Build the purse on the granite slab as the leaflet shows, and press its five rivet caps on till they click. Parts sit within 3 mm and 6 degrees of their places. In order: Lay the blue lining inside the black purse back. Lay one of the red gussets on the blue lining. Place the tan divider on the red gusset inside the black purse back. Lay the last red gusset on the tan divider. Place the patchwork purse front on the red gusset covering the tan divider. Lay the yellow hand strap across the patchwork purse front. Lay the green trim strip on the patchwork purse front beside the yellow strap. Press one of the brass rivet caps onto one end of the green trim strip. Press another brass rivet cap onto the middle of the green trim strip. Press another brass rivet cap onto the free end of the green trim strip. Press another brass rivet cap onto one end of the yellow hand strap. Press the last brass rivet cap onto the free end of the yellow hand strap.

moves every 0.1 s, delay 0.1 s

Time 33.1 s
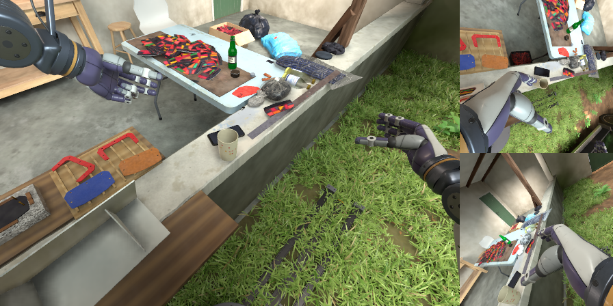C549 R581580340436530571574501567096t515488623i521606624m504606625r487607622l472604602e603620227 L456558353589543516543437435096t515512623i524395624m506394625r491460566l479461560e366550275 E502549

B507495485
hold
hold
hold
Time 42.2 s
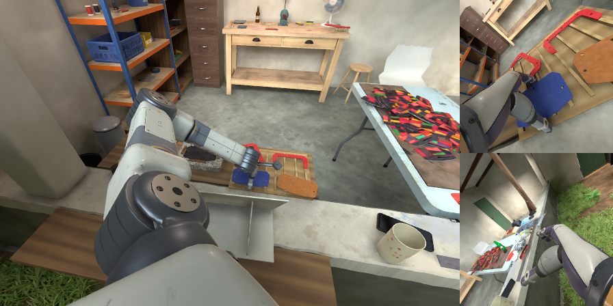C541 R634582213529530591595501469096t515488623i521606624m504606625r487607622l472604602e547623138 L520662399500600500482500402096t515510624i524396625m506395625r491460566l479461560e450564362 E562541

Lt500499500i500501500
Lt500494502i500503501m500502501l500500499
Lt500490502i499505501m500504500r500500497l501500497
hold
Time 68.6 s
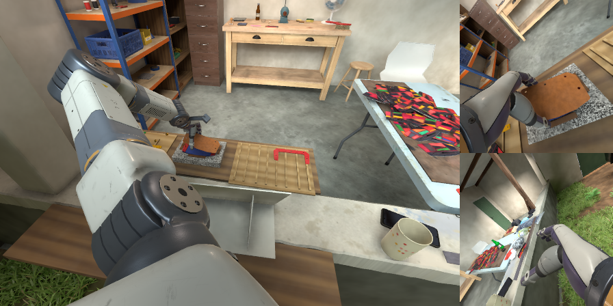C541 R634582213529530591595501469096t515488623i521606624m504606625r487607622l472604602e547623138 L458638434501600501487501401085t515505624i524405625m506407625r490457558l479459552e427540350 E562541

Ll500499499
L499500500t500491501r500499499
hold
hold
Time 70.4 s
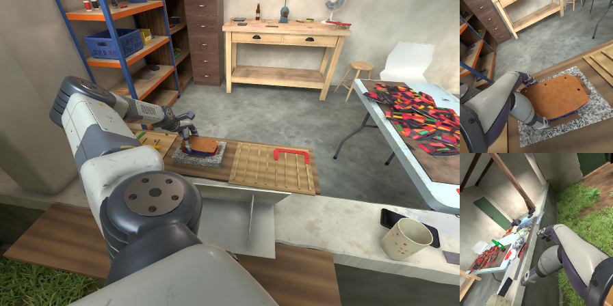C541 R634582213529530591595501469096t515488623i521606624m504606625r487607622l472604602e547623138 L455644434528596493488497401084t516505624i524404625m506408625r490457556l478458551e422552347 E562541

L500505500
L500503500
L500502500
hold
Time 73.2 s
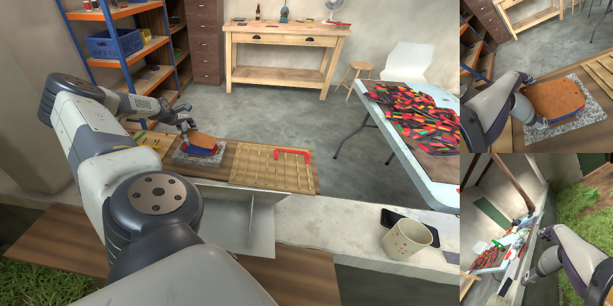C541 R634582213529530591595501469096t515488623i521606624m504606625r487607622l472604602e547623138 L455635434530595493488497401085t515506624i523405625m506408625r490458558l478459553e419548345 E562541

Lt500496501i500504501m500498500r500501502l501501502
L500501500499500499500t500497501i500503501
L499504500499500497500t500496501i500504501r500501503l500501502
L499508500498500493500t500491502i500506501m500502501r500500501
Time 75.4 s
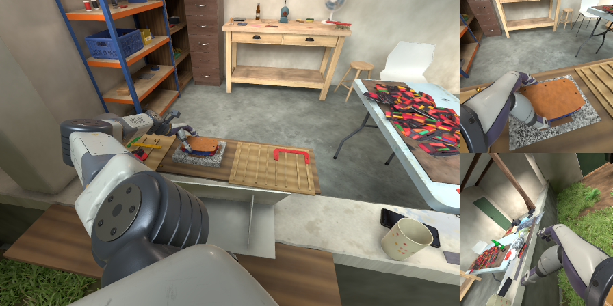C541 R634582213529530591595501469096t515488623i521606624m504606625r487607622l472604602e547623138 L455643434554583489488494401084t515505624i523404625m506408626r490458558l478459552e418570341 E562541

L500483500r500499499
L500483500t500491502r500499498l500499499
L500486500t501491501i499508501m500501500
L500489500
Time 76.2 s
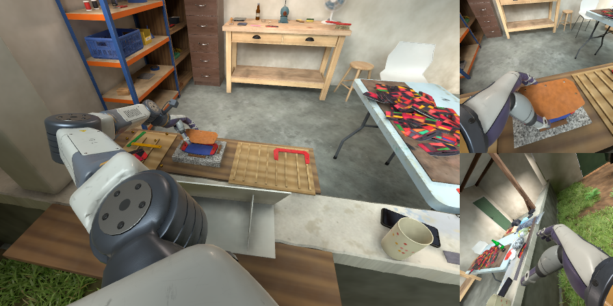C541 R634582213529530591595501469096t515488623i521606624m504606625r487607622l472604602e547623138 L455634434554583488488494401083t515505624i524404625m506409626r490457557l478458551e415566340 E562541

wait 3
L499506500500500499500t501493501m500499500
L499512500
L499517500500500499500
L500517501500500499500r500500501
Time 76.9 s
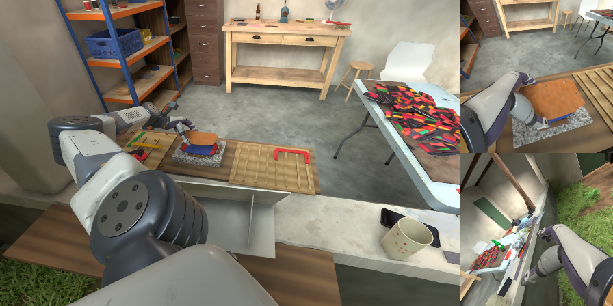C541 R634582213529530591595501469096t515488623i521606624m504606625r487607622l472604602e547623138 L455636434555583488488494401084t515505624i524404625m506408626r490457557l478458551e416567340 E562541

L499517501500499498500e505519499
L500516500e505522498
L500513499e504519498
L500509500e504513499
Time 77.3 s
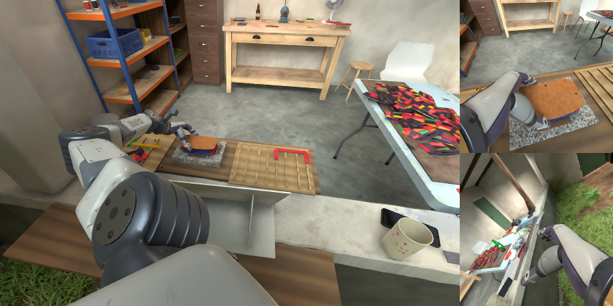C541 R634582213529530591595501469096t515488623i521606624m504606625r487607622l472604602e547623138 L455643434557581489489494401084t515505624i524405625m506408626r490457557l478458552e418574340 E562541

L500506500e502508499
Le501507499
L499503499
Ll501501501
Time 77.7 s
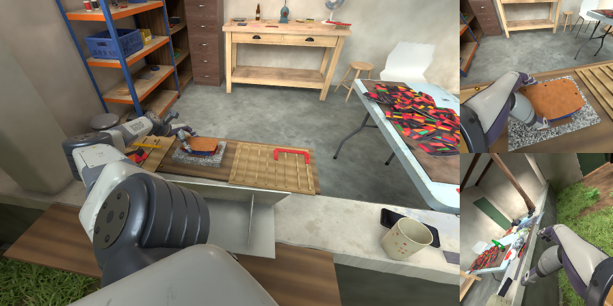C541 R634582213529530591595501469096t515488623i521606624m504606625r487607622l472604602e547623138 L455645435557582489489495401084t515505624i524405625m506408625r490457557l478458552e419578339 E562541

hold
Li499507500
Lt501493501
hold
Lt501494501i500506501m499499500r500501501l500500501
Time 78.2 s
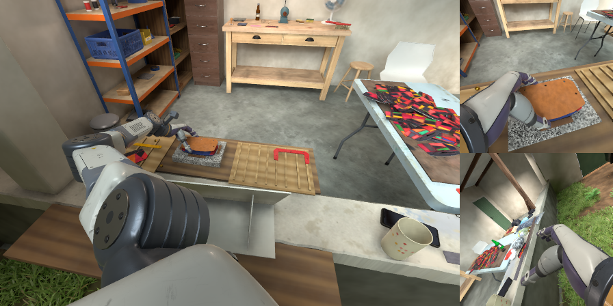C541 R634582213529530591595501469096t515488623i521606624m504606625r487607622l472604602e547623138 L455645435557582490489495401084t515505624i523405625m507409625r490457558l479459552e419579339 E562541

L500501500t501496501i500505501m499498500r500501502l500500502
Lt500497501r500501503l500501502
L500500500499500502500i500505501r500501503l500501503
L500500499500500503500t501496501
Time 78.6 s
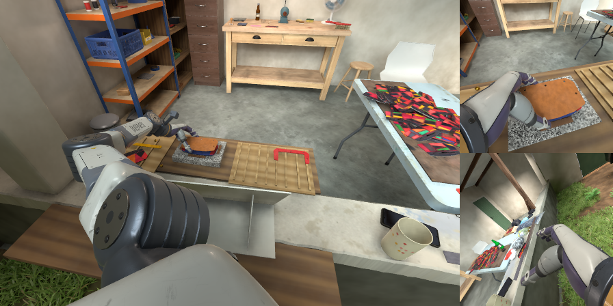C541 R634582213529530591595501469096t515488623i521606624m504606625r487607622l472604602e547623138 L455645435557582489489495401085t515506624i524404625m506408625r490459559l478459554e419579339 E562541

L501500499500500504500t501492501i500506500m499500500l501500501
L501501500501500504500t501489502i500507501m499502501r500499498l501499498
L501500500501500505500
L500500500501500507500t501491501m500503500r500500497
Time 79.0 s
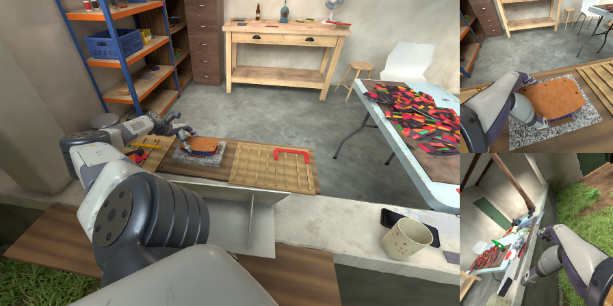C541 R634582213529530591595501469096t515488623i521606624m504606625r487607622l472604602e547623138 L455645435553584490489495401084t515505624i524405625m506407625r490459561l479460555e418576339 E562541

L500501500501500508500i499509501r500499497l500500498
L501501500501500508500
L502501500501500507500m499500500l500499498
L501500500501500506500t501494501i499507500m499498500l500499499
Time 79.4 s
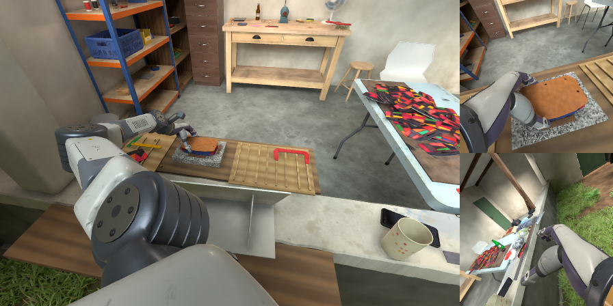C541 R634582213529530591595501469096t515488623i521606624m504606625r487607622l472604602e547623138 L455645435545589491490496401083t515505624i524404625m506409625r490458557l479459553e417571340 E562541

L501501500500500505500t501495501i499506500r499500501l500500501
L500501500500500504500t501496501m500498501r499501502l500501502
Lt501496501i499504501r500501503l501501503
L500501500t501496501m500498501r500501503l501501503
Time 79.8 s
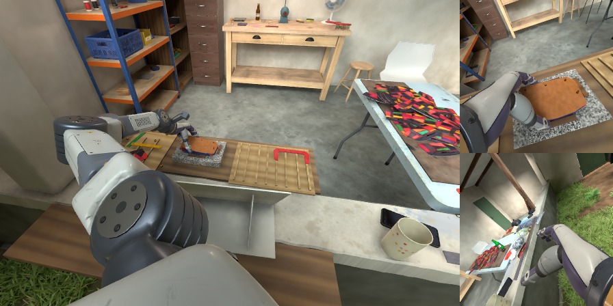C541 R634582213529530591595501469096t515488623i521606624m504606625r487607622l472604602e547623138 L455645435538592492490496401084t515506624i524405625m506408625r490458558l478459553e417567341 E562541

Lm500498500r500501503
Lt500497501r500501503l500501502
Lt501494501i499505501m500499500
Lt501492501i499506501m500501500r500499500l500500499
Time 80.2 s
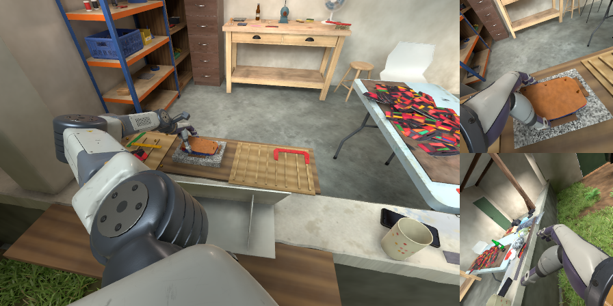C541 R634582213529530591595501469096t515488623i521606624m504606625r487607622l472604602e547623138 L455645435537592492490496401085t515506624i524405625m506407625r490459562l479460556e417567341 E562541

Lt501490502i499507501m500502500r500499498
Lt501492501i500506500r500500498
Lt500498500i500502500m500501500r500501500l500500501
Lt500502500i500499500m500498500r500501501
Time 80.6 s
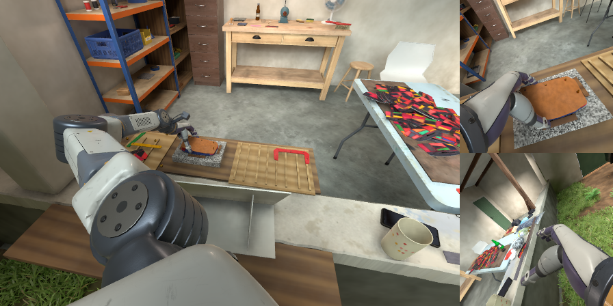C541 R634582213529530591595501469096t515488623i521606624m504606625r487607622l472604602e547623138 L455645435537592492490496401084t515505624i524405625m507408625r490459561l478460555e417567341 E562541

Lt500504500i500497500m500496500r500500502
Lt500505499i500496500m500494500r500500501
Lt501505499i499496501m500488500r500500502l500500501
Lt500501500m500491500r500500502l500500502
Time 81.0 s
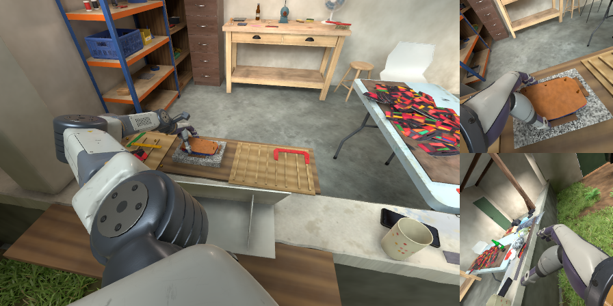C541 R634582213529530591595501469096t515488623i521606624m504606625r487607622l472604602e547623138 L455645434537592492490496401091t515509624i524401625m507404625r490460562l478460556e417567341 E562541

Li500497500m500495500r500500502l501501502
Lr500500502l501500502
hold
Ll500500501
Lr500500501
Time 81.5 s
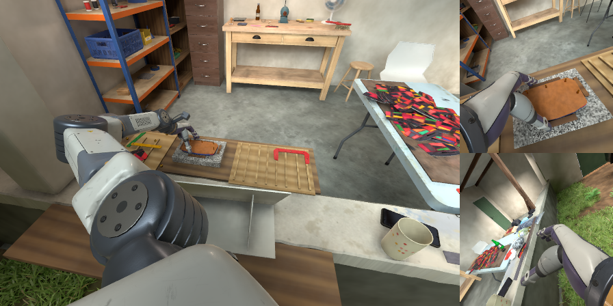C541 R634582213529530591595501469096t515488623i521606624m504606625r487607622l472604602e547623138 L455645434537592492490496401096t515510624i524397625m507396625r490460566l479461559e417567341 E562541

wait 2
L501492500t500487501i500511500m500512500
L505484500t500486501
L518479500501500502500i500511500m500512500
L535482499501501504500t500492499i500510499m500512500
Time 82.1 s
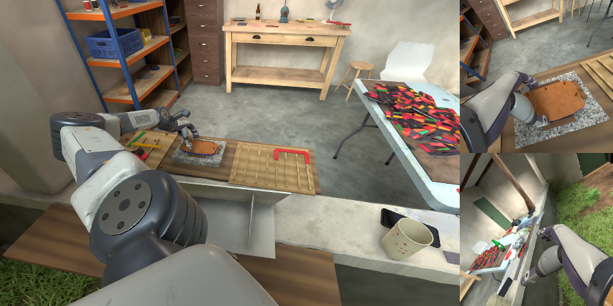C541 R634582213529530591595501469096t515488623i521606624m504606625r487607622l472604602e547623138 L456641434537592492490496401076t515498625i524407625m507406625r490460566l478461560e416565341 E562541

L550489499501501505500t500490499i500512500m500512500
L558497499501501505500t500488500i500512500m500512500
L561502498502502505500t500488500i500513500m500512500
L561503498502502505500t500489500i500511500m500511500
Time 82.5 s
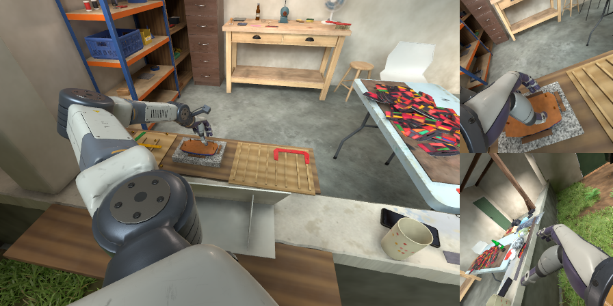C541 R634582213529530591595501469096t515488623i521606624m504606625r487607622l472604602e547623138 L475638434531595493489497401051t515486624i524420625m507420625r490460566l478461560e421556347 E562541

L560504498501501505500t500492500i500505500m500505500
L560504499501501506500t500498500i500504500m500504500
L559505500502501506500t500498500
L560505499502501506500t500498499m500503499
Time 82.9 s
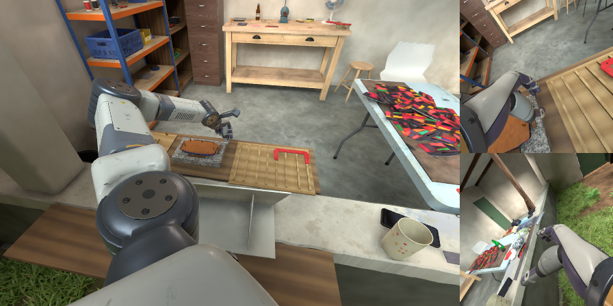C541 R634582213529530591595501469096t515488623i521606624m504606625r487607622l472604602e547623138 L498639434524597494487498401034t515478624i524429625m507429625r490460566l478461560e433554355 E562541

L560505499502501505500t500498500m500501500
L560505499501501505500t501495499i500503499m500503499r500500499
L559505499501501506500t500501500i501500500m500499500r499500500e550504515
L560505499502501506500t500501500i500499500m500499500r499500500e557503514
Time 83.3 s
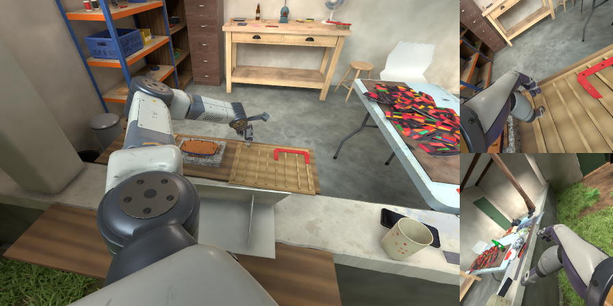C541 R634582213529530591595501469096t515488623i521606624m504606625r487607622l472604602e547623138 L521642434516599496485498401028t515475624i524432625m507431625r490460566l478461560e450557363 E562541

L561504499502501506500t500502501r500500501
L560505499502501506500
L559506498502501506500
L559506498502501505500
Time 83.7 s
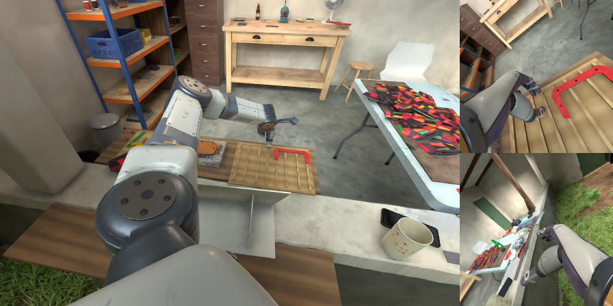C541 R634582213529530591595501469096t515488623i521606624m504606625r487607622l472604602e547623138 L544643434508600498484499401032t515477625i524430625m507430625r490460566l478461560e472558367 E562541

L555505499501501505500
L548504499501501505500
L535503499
L522502499501500502500
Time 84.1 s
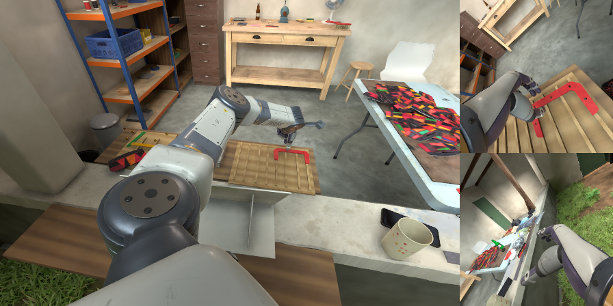C541 R634582213529530591595501469096t515488623i521606624m504606625r487607622l472604602e547623138 L564645433501600499483499402032t515476625i524430625m507430625r490460567l478461560e495563365 E562541

L510501501501500501500
hold
hold
hold
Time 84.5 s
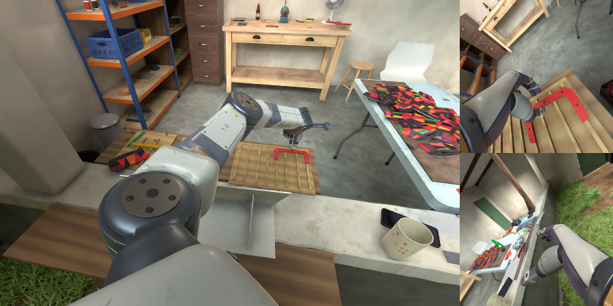C541 R634582213529530591595501469096t515488623i521606624m504606625r487607622l472604602e547623138 L569646433500600500483500402032t515476625i524430625m507430625r490460567l478461560e503566362 E562541

L500500500
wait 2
L500507500
L500513500
L500517500
L500514500
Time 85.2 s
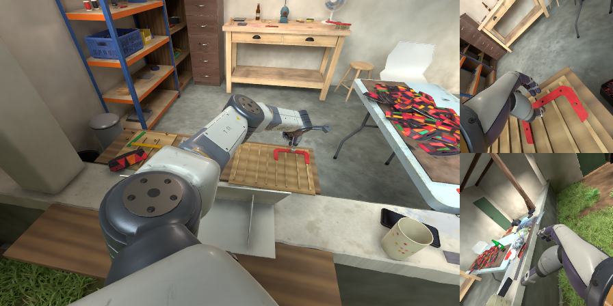C541 R634582213529530591595501469096t515488623i521606624m504606625r487607622l472604602e547623138 L569649433500600500483500402032t515476625i524430625m507430625r490460567l478461560e504567362 E562541

L500513500
L500510500e506504496
L500507500
hold
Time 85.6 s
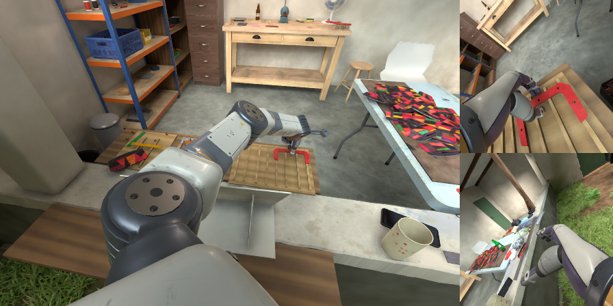C541 R634582213529530591595501469096t515488623i521606624m504606625r487607622l472604602e547623138 L569654433500600500483500402032t515476625i524430625m507430625r490460567l478461560e506571360 E562541

hold
Lt500494499i500505500m500505500
Li500510500m500510500
Lt500494500i500507500
Li500505500m500505500
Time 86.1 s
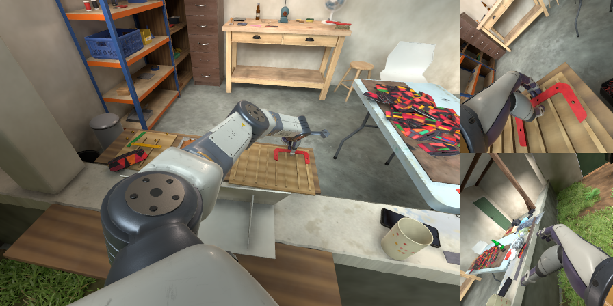C541 R634582213529530591595501469096t515488623i521606624m504606625r487607622l472604602e547623138 L569654433500600500483500402023t515473624i524434625m507434625r490460567l478461560e507571360 E562541

L500500500500501500500t500501500i500501500m499500500
Lt500497498i500502499m499501499r500500499l501500499
Lt501492498i499504499m499503499r500500497l501500497
Li499503499
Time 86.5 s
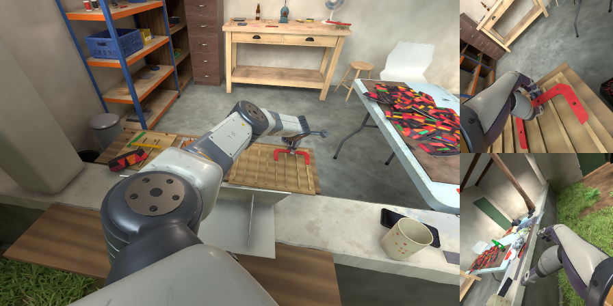C541 R634582213529530591595501469096t515488623i521606624m504606625r487607622l472604602e547623138 L569654433500600500482500402019t515472624i524438625m506438625r490460566l479461559e506571360 E562541

Li499503499m500504499r500500497
Li500505499m500505499r500500497l501500497
Lt500493498m500505498r500500497
Lr500500497
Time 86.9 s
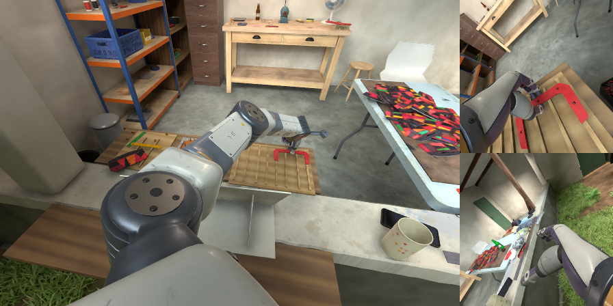C541 R634582213529530591595501469096t515488623i521606624m504606625r487607622l472604602e547623138 L569654433500600500482500402016t515470624i523439625m506439625r490460563l479461556e506571360 E562541

Lt500492498r500500497l500500498
hold
L498496500m500503499r500499497l500499498
L496489501
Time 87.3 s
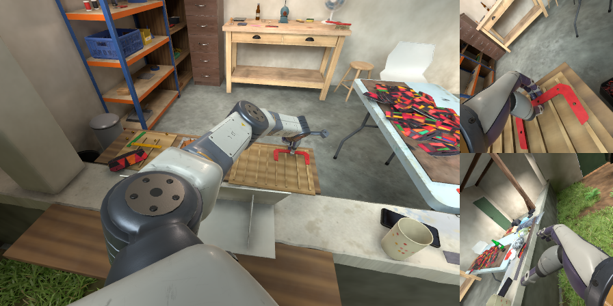C541 R634582213529530591595501469096t515488623i521606624m504606625r487607622l472604602e547623138 L569654433500600500482500402016t515471624i524440625m506440625r490460559l479461553e506571360 E562541

L485483502
L470484503
L454486504r499499499l500499499
L445489505
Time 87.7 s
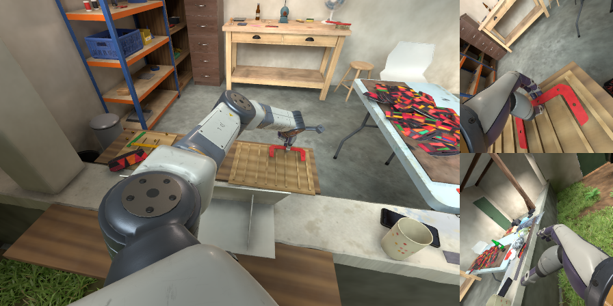C541 R634582213529530591595501469096t515488623i521606624m504606625r487607622l472604602e547623138 L561649434500600500482500402016t515471624i524440625m506439625r490459557l479460552e498566364 E562541

L441491505e444484509
L441492505r500499499l500499499e446485504
L440492504
L440492505500501500500
